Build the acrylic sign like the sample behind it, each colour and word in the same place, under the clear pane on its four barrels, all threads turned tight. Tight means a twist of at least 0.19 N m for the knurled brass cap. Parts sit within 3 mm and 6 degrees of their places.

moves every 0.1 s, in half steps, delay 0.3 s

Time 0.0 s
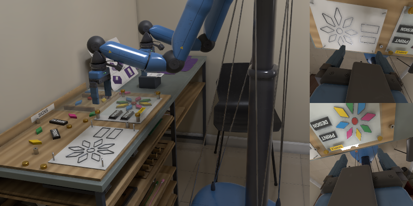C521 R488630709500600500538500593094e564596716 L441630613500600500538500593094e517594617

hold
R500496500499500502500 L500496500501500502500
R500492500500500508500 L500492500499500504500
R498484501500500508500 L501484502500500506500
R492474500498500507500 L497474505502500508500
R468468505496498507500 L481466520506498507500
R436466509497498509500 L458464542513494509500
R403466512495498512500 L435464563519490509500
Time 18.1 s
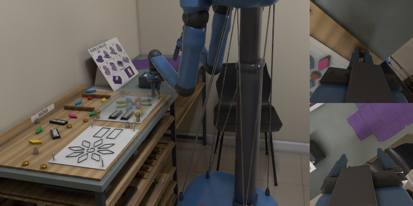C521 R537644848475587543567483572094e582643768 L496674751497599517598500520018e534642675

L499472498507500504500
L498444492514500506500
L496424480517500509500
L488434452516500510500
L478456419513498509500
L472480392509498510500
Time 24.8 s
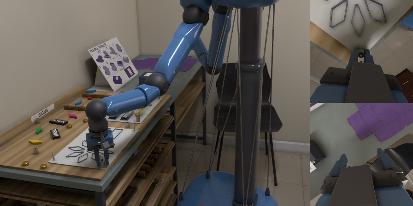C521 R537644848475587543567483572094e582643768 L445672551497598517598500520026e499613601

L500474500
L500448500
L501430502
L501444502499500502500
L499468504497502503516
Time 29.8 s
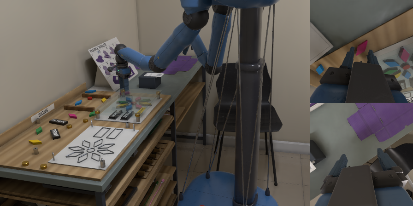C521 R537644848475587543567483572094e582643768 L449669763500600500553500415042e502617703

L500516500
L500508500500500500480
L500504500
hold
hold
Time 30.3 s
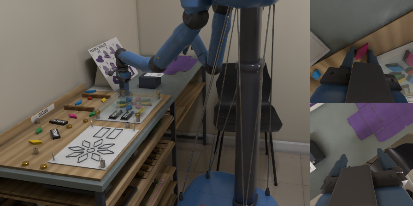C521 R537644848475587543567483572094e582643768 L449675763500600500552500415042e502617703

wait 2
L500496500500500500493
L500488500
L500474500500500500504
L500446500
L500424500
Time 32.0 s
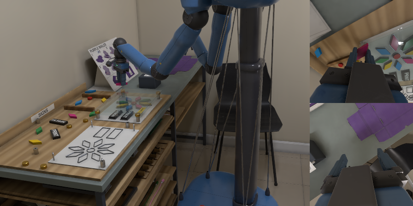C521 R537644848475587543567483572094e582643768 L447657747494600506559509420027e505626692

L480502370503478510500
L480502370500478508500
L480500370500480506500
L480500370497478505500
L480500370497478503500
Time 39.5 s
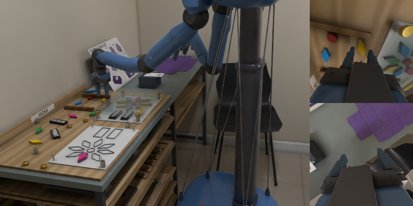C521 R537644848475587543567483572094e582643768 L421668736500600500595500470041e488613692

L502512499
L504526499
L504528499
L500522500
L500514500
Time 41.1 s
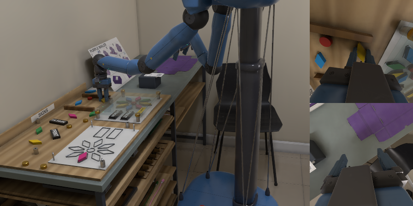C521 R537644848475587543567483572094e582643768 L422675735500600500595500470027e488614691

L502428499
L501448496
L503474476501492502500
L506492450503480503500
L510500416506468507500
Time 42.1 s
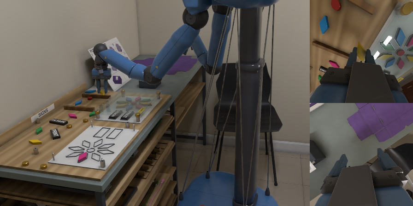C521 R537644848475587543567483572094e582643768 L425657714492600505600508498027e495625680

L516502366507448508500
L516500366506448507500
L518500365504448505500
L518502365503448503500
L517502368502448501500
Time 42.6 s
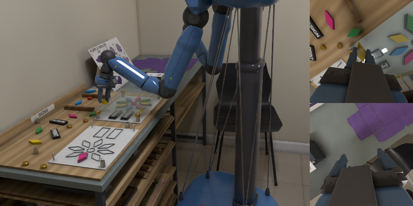C521 R537644848475587543567483572094e582643768 L430657678479598505587517545027e510638662

L516500366502448501500
L516500366504448501500
L516500366504448499500
L517500363502448499500
L517500363502446499500
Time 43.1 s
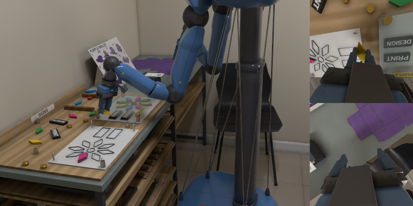C521 R537644848475587543567483572094e582643768 L436657641475597498555516582027e518641651

L517500368504448499500
L515500375505452496500
L511502397505460494500
L509508426505472494500
L505524461504484493500
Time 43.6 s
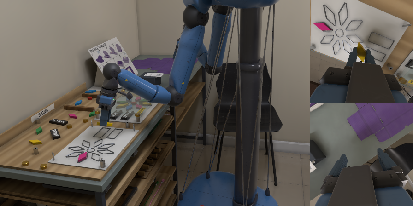C521 R537644848475587543567483572094e582643768 L441657605479597491510511599027e517640641

L500542485503494491500
L499554498506500486500
L500558500509500483500
L500544500510500484500
L500522500509500487500
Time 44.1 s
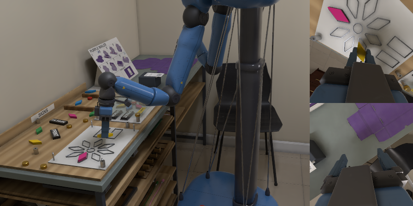C521 R537644848475587543567483572094e582643768 L443664592488599493492506599027e513637634

L500508500506500492500
hold
hold
L500502500
L500508500499500498500
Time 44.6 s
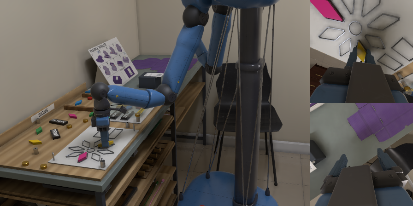C521 R537644848475587543567483572094e582643768 L443672592500600500493500600027e509635631

L500510500
L500506500500500500510
L500504500500500500508
hold
hold
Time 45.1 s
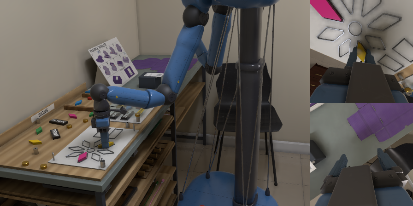C521 R537644848475587543567483572094e582643768 L443674592501600500493500600027e509634631

hold
hold
L500496500499500502500
L502486501496500507500
L502474501493500512500
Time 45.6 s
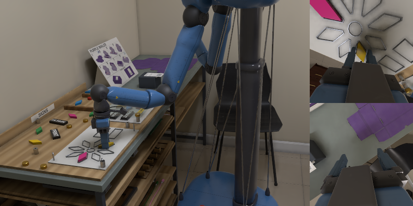C521 R537644848475587543567483572094e582643768 L443674592501600500493500600035e509635632

L500452500491500517500
L500434500491500517500
L498442509493498512500
L492462521498496507500
L482484551501490504500
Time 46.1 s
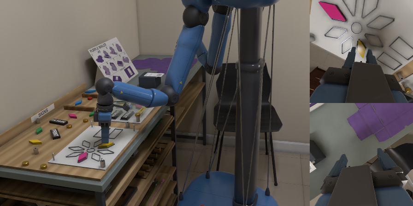C521 R537644848475587543567483572094e582643768 L443666592490599494492505600035e512636633

L473496583504486505500
L469500605506482507500
L466500617509478503500
L463498622511478503500
L461500622511478503500
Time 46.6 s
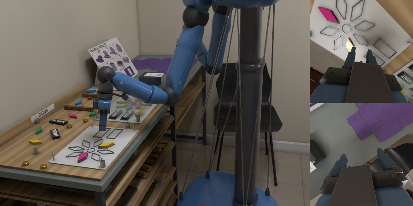C521 R537644848475587543567483572094e582643768 L438659606484598492483505598035e513638638

L461500622511478501500
L463500620510480497500
L463500620509480495500
L463500622509478495500
L461498622508478493500
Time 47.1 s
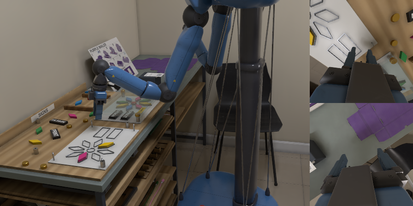C521 R537644848475587543567483572094e582643768 L428659639483599497463496593035e509637648

L463498620505478490500
L466498610505478488500
L469500599502482487500
L479508569500488487500
L489518539499492490500
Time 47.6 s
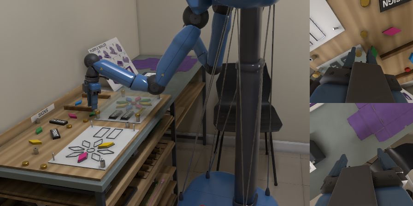C521 R537644848475587543567483572094e582643768 L417659672491600500444495583035e497631659

L494532516
L499540502
L501534498
L499518498500500500500
hold
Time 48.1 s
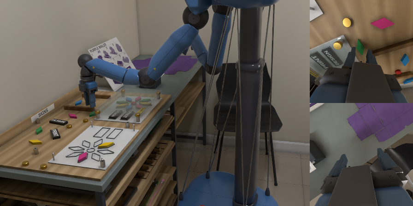C521 R537644848475587543567483572094e582643768 L413665686500600500437500577035e488624667

L500500500
hold
hold
L502512499
L504526501
L502528501
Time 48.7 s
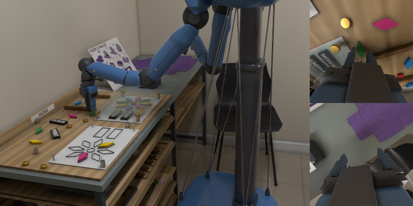C521 R537644848475587543567483572094e582643768 L413669685500600500437500577035e489624667

L501522502
L500516500
L502510499500498500486
hold
hold
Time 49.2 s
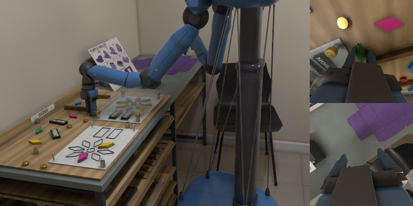C521 R537644848475587543567483572094e582643768 L413674686500600500437500577035e490625667

hold
L500498500
L500488500
L500472500500500500493
L500446500
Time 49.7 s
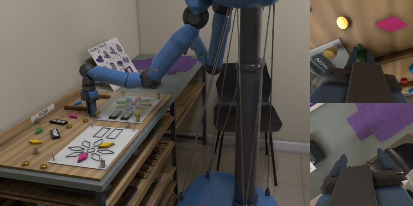C521 R537644848475587543567483572094e582643768 L413675686500600500436500577027e490625667

L500424500501500502504
L500428500501500504500
L503446495502502506500
L504470480502508508500
L511492459501516510500
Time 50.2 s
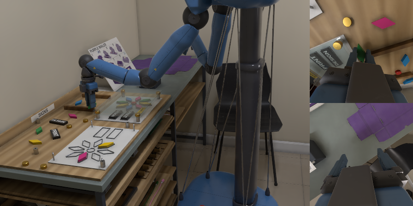C521 R537644848475587543567483572094e582643768 L413662686498600500436499577027e489624667

L520500427500528513500
L528500398496538514500
L531500380493544512500
L534500375488546510500
L534500375485546507500
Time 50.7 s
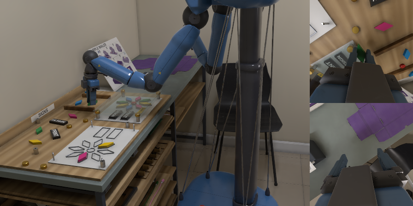C521 R537644848475587543567483572094e582643768 L416657674489599502450493586027e494629662

L534500375485546505500
L533500373484546503500
L533502373483548499500
L533500373484548496500
L533500373484546496500
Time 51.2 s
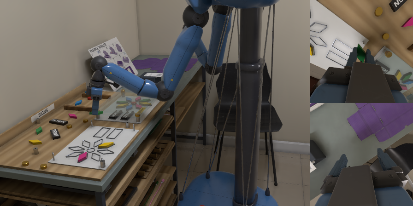C521 R537644848475587543567483572094e582643768 L426657639481598498492500600027e507636650

L533500373484546494500
L531500374485546492500
L530500376488546489500
L530500383490544488500
L523502410495534489500
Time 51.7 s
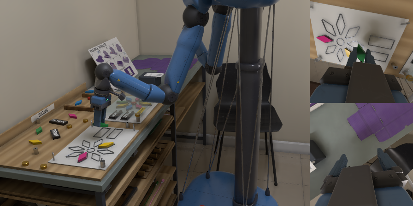C521 R537644848475587543567483572094e582643768 L436657605482598493536514592027e511637639

L515506439497522490500
L508524471502512491500
L503544491505504490500
L500554500507500489500
L498556501509500487500
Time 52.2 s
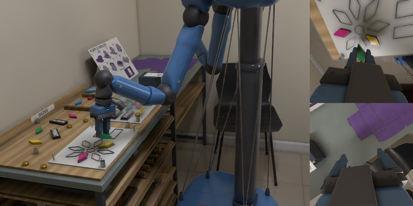C521 R537644848475587543567483572094e582643768 L442659580489599493564512576027e508633627

L498542501507500489500
L500522500505500494500
hold
hold
hold
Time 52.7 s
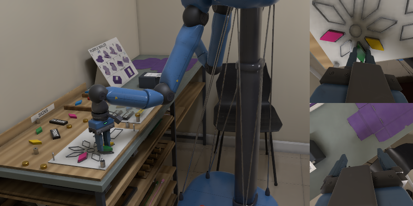C521 R537644848475587543567483572094e582643768 L442672580500600500566500576027e506631625

hold
L500504500
L500510500
L502510499
L502506499500500500510
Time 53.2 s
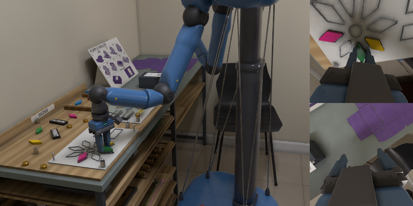C521 R537644848475587543567483572094e582643768 L442672580500600500566500576027e506631625

L500502500500500500508
hold
hold
L500498500
L500490500498500501500
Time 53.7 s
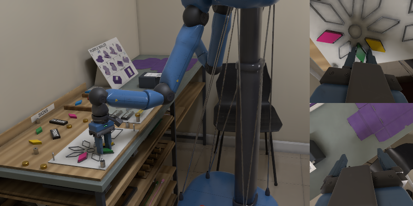C521 R537644848475587543567483572094e582643768 L443674580500600500566500576037e506631625

L500478500495500504500
L496452501494498508500
L490430501495494512500
L464426505497484511500
L438438508503474510512
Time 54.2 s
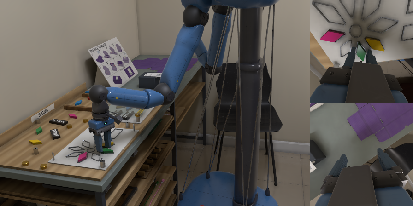C521 R537644848475587543567483572094e582643768 L442670580498600498565503576035e507632626

L421462509508468506500
L421486509509468503500
L443496507508476500500
L470498505506486498500
L490498501504494499500
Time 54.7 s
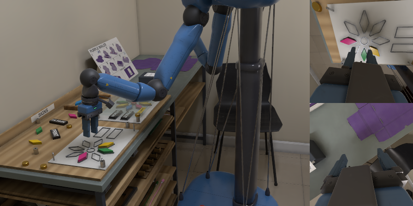C521 R537644848475587543567483572094e582643768 L428655581490599498547507588044e499626623

hold
hold
hold
hold
hold
